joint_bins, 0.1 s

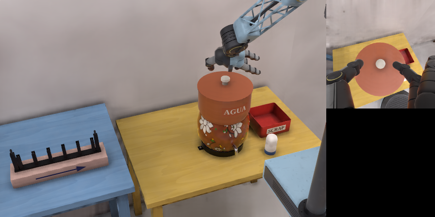R joints -23 11 4 127 112 -30 13, 659 152 429, 60 -21 -77, -32 -95 0, 81, tips 0 -60 176, 30 123 158, 0 44 178, -30 123 158. Torso joints 530. Camera -662 785 1286, 78 -21 -59, -29 -96 -5

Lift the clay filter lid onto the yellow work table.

128 129 127 128 125 129 131 116 128 130 128 128 128 128 128 128 128 128 128 128 128
